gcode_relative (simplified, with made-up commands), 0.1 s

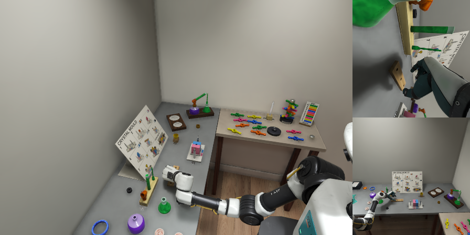R 580 -397 48, 2 -77 -64, 100 2 0, 35, tips 15 12 124, 15 81 126, 6 44 75, -10 40 66, -22 39 60. Base. Camera 325 343 974, 24 -79 -56, -96 -27 -3

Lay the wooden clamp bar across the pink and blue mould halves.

G91 G1 X-0.4 Y0.5 Z-0.8 A0.0 B0.0 C0.0 S35.1
